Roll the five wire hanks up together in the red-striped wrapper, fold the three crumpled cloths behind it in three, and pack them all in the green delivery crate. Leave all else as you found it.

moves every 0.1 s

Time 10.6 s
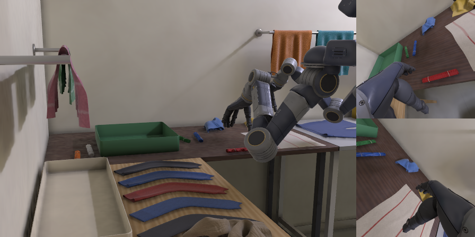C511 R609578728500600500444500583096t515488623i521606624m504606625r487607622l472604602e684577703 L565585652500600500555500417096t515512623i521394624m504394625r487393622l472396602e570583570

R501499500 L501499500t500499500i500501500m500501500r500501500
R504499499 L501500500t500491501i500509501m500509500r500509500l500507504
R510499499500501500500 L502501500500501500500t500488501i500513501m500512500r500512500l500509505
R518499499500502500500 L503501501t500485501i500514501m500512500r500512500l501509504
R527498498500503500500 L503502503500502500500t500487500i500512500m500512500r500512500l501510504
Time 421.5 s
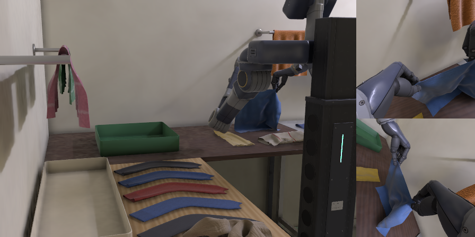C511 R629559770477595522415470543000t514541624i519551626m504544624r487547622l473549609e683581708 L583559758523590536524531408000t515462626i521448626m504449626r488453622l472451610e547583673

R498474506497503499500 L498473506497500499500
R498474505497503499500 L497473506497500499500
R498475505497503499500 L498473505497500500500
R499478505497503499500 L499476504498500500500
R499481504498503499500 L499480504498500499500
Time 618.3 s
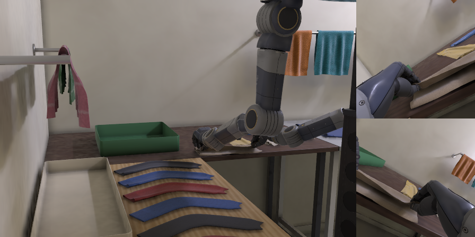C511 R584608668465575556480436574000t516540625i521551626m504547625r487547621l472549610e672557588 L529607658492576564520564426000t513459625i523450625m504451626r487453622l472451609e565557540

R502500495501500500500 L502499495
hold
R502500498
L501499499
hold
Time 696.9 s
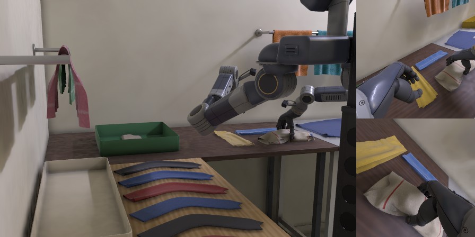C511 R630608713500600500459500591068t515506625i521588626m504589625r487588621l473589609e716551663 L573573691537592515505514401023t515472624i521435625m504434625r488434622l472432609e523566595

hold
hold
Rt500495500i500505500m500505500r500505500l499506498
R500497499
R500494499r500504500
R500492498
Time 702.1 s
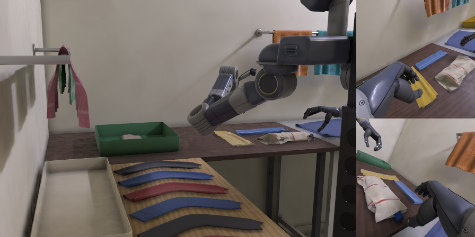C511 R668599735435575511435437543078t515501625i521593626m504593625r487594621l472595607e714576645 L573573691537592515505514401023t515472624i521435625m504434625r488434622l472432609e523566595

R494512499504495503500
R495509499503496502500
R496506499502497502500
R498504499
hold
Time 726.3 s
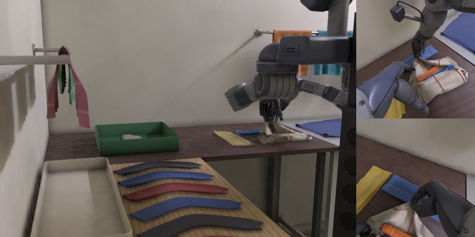C511 R618600749465586464463522590000t516542623i521556625m504554624r487551621l472553609e686560677 L616585711524597497521491403096t515512623i521394624m504394626r488393622l472395602e559550626

R499504502500500502500 L516507508498498501500
R499503502500500502500 L515507508498498501500
R500504502500500502500 L515507509498499501500
R499504502500500502500 L516507509497499501500
R500503502 L515507508498499501500
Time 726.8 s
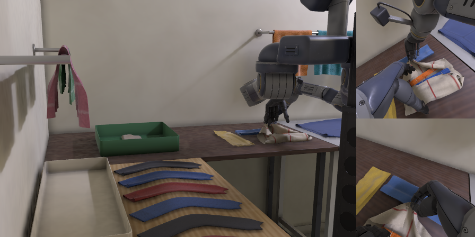C511 R617602751462585464462521590000t516542623i521556625m504554624r487551621l472553609e684561677 L624590716522597492524487404096t515512623i521394624m504394626r488393622l472395602e574546629

R500501501501501501500 L510504504499499501500
hold
R499499498500500500500
hold
hold
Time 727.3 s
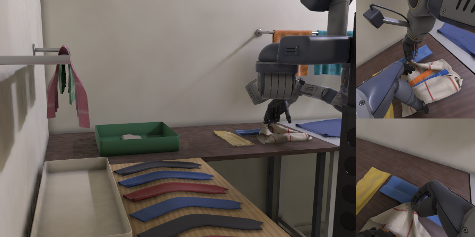C511 R617603752461585464462521590000t516542623i521556625m504554624r487551621l472553609e683561677 L626591718522597491525486404096t515512623i521394624m504394626r488393622l472395602e580544629

hold
hold
R500498498
hold
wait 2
R500499498 L504505502498500499500
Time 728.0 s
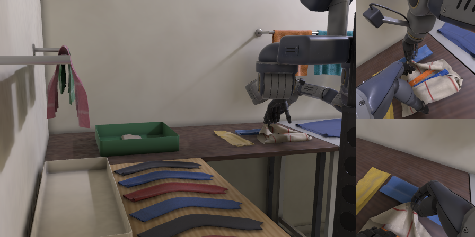C511 R617603752461585464462521590000t516542623i521556625m504554624r487551621l472553609e683561677 L626591718522597491525486404096t515512623i521394624m504394626r488393622l472395602e579544629

R500500498 L508510505495500499500
R501501497 L508510503495500500500
L504505499498500500500
hold
L497500498
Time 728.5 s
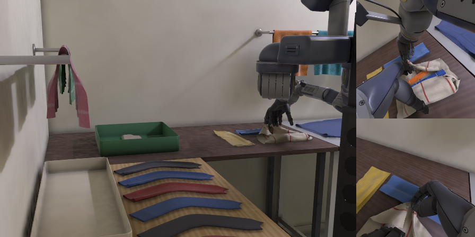C511 R618603751461585464462521590000t516542623i521556625m504553624r487551621l472553609e684562677 L630594720523596486525480405096t515512623i521394624m504394626r488393622l472395602e592539629

hold
hold
hold
hold
hold
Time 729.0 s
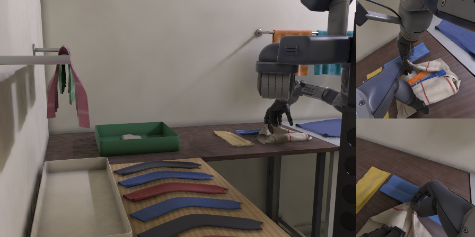C511 R617603751461585464462521590000t516542623i521556625m504554624r487551621l472553609e684562677 L629595720523596486525480405096t515512623i521394624m504394626r488393622l472395602e593539629

R498499498e500497502 L498499496
R496499497 L496499496 B500499498
R493499496500499500500 L492499495500499500500 B501497496
R489499495 L489499494 B501495495
R485499494500498500500 L487499494500499500500 B501493493
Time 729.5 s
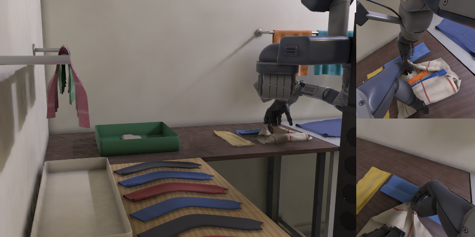C511 R617603751461585464462521590000t516542623i521556625m504553624r487551621l472553609e685561678 L629595720523596486525480405096t515512623i521394624m504394626r488393622l472395602e588542631

R482499493 L484499493500498500500 B501492491
R480499491501498500500 L482498491500498500500e473508500 B502491489
R477499490500497500500 L478499490500497500500e471508499 B502490488
R473499489500497500500 L476499490500497499500e471509498 B502489487
R471499488500497500500 L474499490500497499500e471510497 B502488486
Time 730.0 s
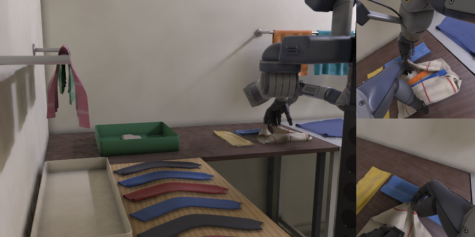C511 R616603751461585464462521590000t516542623i521556625m504553624r487551621l472553609e689561680 L628595720523596486525480405096t515512623i521394624m504394626r488393622l472395602e579548636

R469499487500497500500 L473499489500497500500e472509496 B502486484
R468499487500497500500 L471499488500497500500 B502485483
R466499487500497500500 L470499488500497500500 B502485482
R464499486500496500500 L469499488500496500500 B502485481
R463498486501496500500e482497505 L468499487500496500500 B503484481
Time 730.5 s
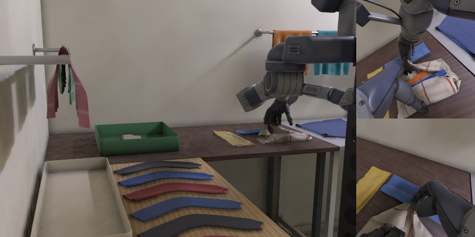C511 R617603751461585464462521590000t516542623i521556625m504553624r487551621l472553609e694562683 L629595719523596487525481405096t515512623i521394624m504394626r488393622l472395602e573554641

R463498486501496501500e482496505 L467499487500496500500 B503484481
R464499486500496501500 L467499487499496500500 B503484481
R464499485500497500500 L467499487499496500500 B502484481
R464499485500497500500 L468499487500497500500e474505489 B502484481
R464499486500496500500 L469499488500497500500 B503484482
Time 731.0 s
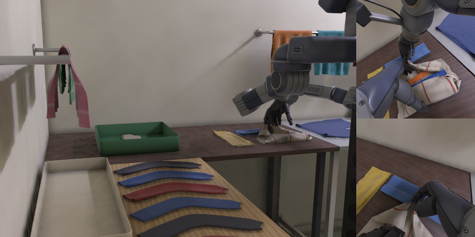C511 R617603751461585464462521590000t516542623i521556625m504553624r487551621l472553609e699560686 L629594719523596487525481405096t515512623i521394624m504394626r488393622l472395602e570558645

R466498487500496500500 L470499488500497500500 B503485483
R467499488501497500500 L471500489500497500500 B502485483
R469499488501497500500 L472499490500497500500 B502486484
R472499487500497500500 L475499489500497500500 B502487485
R475499489500497500500e482494503 L477499491500497500500 B502489486
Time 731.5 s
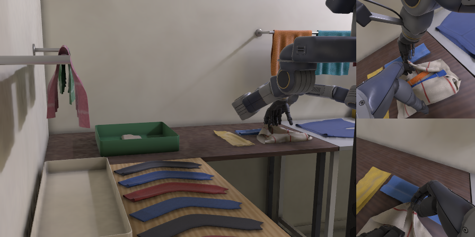C511 R617603751461585464462521590000t516542623i521556625m504553624r487551621l472553609e701559688 L629594720523596487525481405096t515512623i521394624m504394626r488393622l472395602e570563648

R477500491 L479500492499497500500 B502490488
R480499492500498500500 L482500493e488500493 B502491490
R482499492 L485499494500499500500 B501492491
R486498494500499500500 L488498495501498500500 B501494492
R490499495 L491499495 B501495494
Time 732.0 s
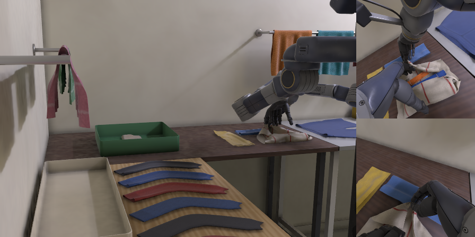C511 R617603751461585464462521590000t516542623i521556625m504553624r487551621l472553609e703557689 L629594720523596486525481405096t515512623i521394624m504394626r488393622l472395602e570564649

R493499496501499500500 L493499496 B501497496
L496500498
R499499498
R499499498
hold
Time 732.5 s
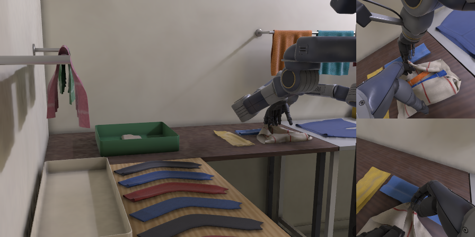C511 R617603751461585465462520590000t516542623i521556625m504553624r487551621l472553609e703557690 L629595720523596486525481405096t515512623i521394624m504394626r488393622l472395602e570565649

hold
hold
L502502501500499497500
L504505503500498494500
R501500498 L504507503500498493500
L504507503500499493500
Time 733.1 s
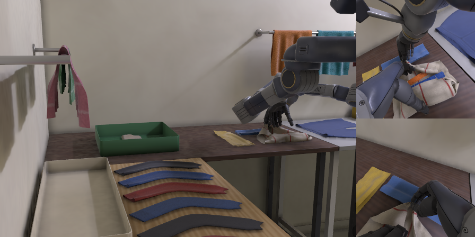C511 R617603751461585465462520590000t516542623i521556625m504553624r487551621l472553609e703557689 L630596721530594487525479406096t515512623i521394624m504394626r488393622l472395602e570567647

L505507503500499493500
L505507503499498493500
R501500499499500500500 L503507501
L501508500
R500499498 L500508499500500500500
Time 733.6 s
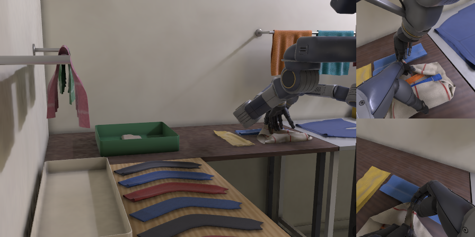C511 R617604751461585464462521590000t516542623i521556625m504553624r487551621l472553609e703557689 L632601723539591486525475406096t515512623i521394624m504394626r488393622l472395602e571571645

L500508499
R501500498 L501508499
L501508499499500500500
R500500498 L500508499
R500500498 L500507498
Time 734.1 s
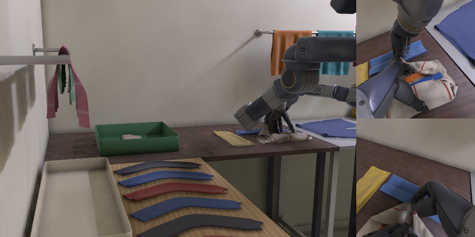C511 R617604751461585464462521590000t516542623i521556625m504553624r487551621l472553609e703558689 L633605723539591485525474407096t515512623i521394624m504394626r488393622l472395602e572573644

L500504496501500500500
L501501495502500500500
L502500494502500500500
L503500493502500501500
L502501493503500501500
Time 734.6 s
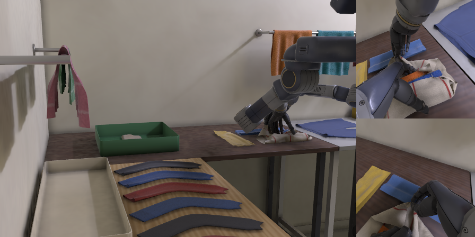C511 R617604751461585464462521590000t516542623i521556625m504553624r487551621l472553609e703558689 L633607720539591488525477406096t515512623i521394624m504394626r488393622l472395602e572575642

L501501493503500501500e496502495
L501502493504500501500
L502503493506500502500
L502504493508500502500
L502503493508500502500
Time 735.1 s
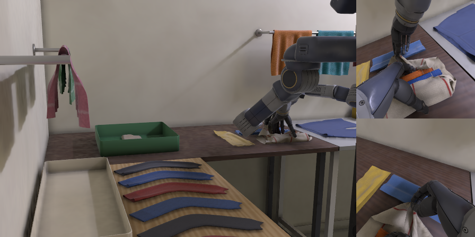C511 R617604751461585464462521590000t516542623i521556625m504553624r487551621l472553609e703558689 L634608718536593496525486404096t515512623i521394624m504393625r488393621l472395602e570579637

L501503494507500502500
L501503496507500501500
L501503496507500501500
L502502496506500502500
L501501498504500501500
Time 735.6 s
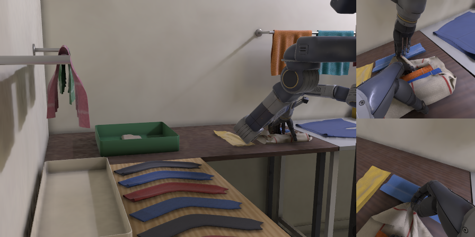C511 R617604751461585464462521590000t516542623i521556625m504553624r487551621l472553609e703558689 L634610716533594509526501403096t515512623i521394624m504393625r488393622l472395602e570583631

hold
L500500499m501502499
hold
hold
hold
